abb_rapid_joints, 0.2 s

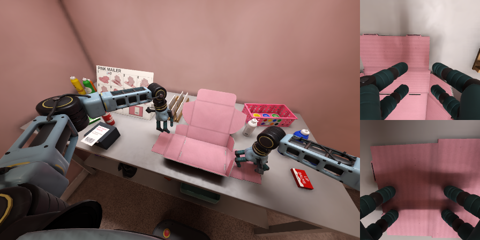R joints 80 48 -100 98 81 -73 -38, 472 -210 6, 0 0 -100, 1 100 0, 60, tips 19 -38 120, 19 38 119, -19 37 119, -19 -38 120. L joints 85 47 -94 85 -86 77 37, 530 225 74, 0 -13 -99, 100 -1 0, 33, tips 19 24 131, 19 -24 131, -19 -25 131, -19 24 131. Torso joints 669. Base. Head 17 45. Camera 126 26 572, 68 21 -70, 29 -96 0
T_ROB_R: MoveAbsJ [80.0,47.8,-100.4,97.5,80.6,-73.4,-37.7], vmax, fine, tool0;
T_ROB_R: g_MoveTo 60.1;
T_ROB_R: Set_thumb [18.5,-38.5,119.6];
T_ROB_R: Set_index [18.6,37.8,119.3];
T_ROB_R: Set_middle [-18.6,37.5,119.3];
T_ROB_R: Set_ring [-18.6,-38.3,119.6];
T_ROB_L: MoveAbsJ [85.1,46.8,-94.5,84.6,-86.5,77.1,36.6], vmax, fine, tool0;
T_ROB_L: g_MoveTo 32.6;
T_ROB_L: Set_thumb [18.5,24.4,130.8];
T_ROB_L: Set_index [18.6,-24.5,130.7];
T_ROB_L: Set_middle [-18.6,-24.7,130.6];
T_ROB_L: Set_ring [-18.6,24.3,130.7];
Set_torso [669.0];
Set_base [0.0,0.0,0.0];
Set_head [17.1,44.8];

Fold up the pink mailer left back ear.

T_ROB_R: MoveAbsJ [79.0,47.2,-101.0,96.3,80.1,-72.1,-38.1], vmax, fine, tool0;
T_ROB_R: g_MoveTo 60.3;
T_ROB_R: Set_thumb [18.5,-38.4,120.6];
T_ROB_R: Set_index [18.6,38.2,120.5];
T_ROB_R: Set_middle [-18.6,38.2,120.5];
T_ROB_R: Set_ring [-18.6,-37.9,120.2];
T_ROB_L: MoveAbsJ [84.7,42.0,-92.0,74.2,-82.5,77.7,30.4], vmax, fine, tool0;
T_ROB_L: g_MoveTo 35.4;
T_ROB_L: Set_thumb [18.5,26.2,130.7];
T_ROB_L: Set_index [18.6,-26.5,130.6];
T_ROB_L: Set_middle [-18.6,-25.7,130.6];
T_ROB_L: Set_ring [-18.6,26.4,130.7];
Set_torso [667.8];
Set_base [0.1,0.0,0.0];
Set_head [17.0,44.8];
